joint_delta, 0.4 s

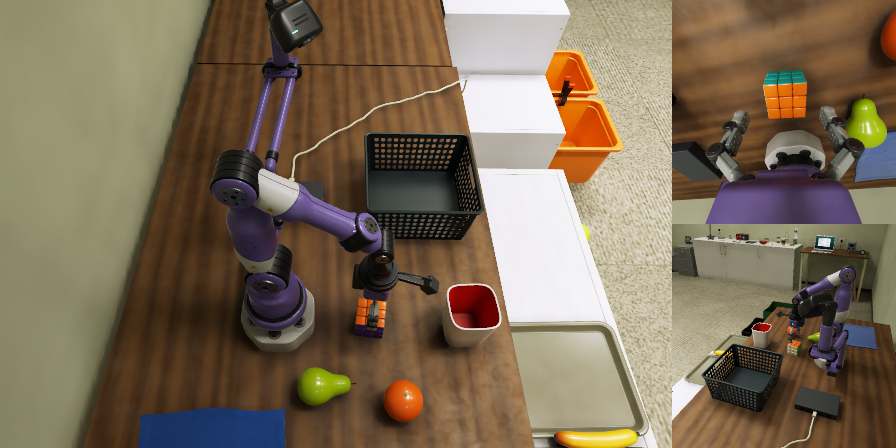R joints 3 -10 141 -1 49 5, 189 -8 86, 0 1 -100, -13 -99 -1, 82. Camera 122 -426 934, -1 58 -81, 100 2 0

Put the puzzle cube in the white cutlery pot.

R502557536502410493500
